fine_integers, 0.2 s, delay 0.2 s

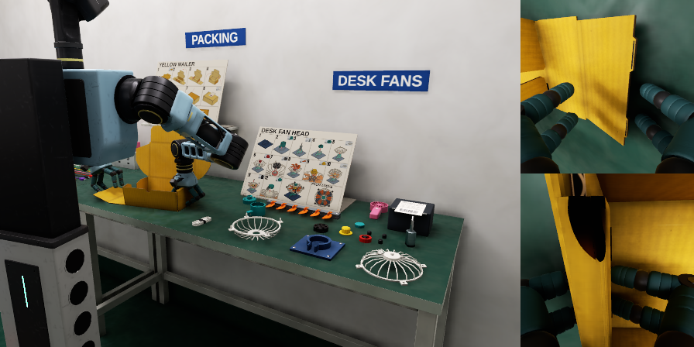R 438 -91 -4, 1 -3 -100, 0 100 -3, 5, tips 19 -12 108, 19 9 105, -19 9 107, -19 -11 107. L 446 259 27, -2 -47 -88, -1 88 -47, 65, tips 19 40 124, 19 -41 125, -19 -41 125, -19 39 124. Base. Camera -736 -784 455, 92 32 -24, 33 -94 0
43833,-9058,-387,8,31347,-503,487,1854,-1185,10785,1857,922,10488,-1857,949,10655,-1857,-1124,10735,44592,25883,2679,56,-30315,7539,6452,1853,4004,12450,1857,-4069,12462,-1857,-4052,12453,-1857,3915,12426,0,0,0

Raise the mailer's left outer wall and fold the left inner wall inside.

43832,-9133,-1157,25,31413,-473,441,1854,-1039,10753,1857,1115,10687,-1857,819,10646,-1857,-990,10688,44096,25077,2784,453,-30057,8852,6530,1855,4119,12468,1857,-4102,12464,-1857,-4086,12455,-1857,4154,12524,-1,5,-1
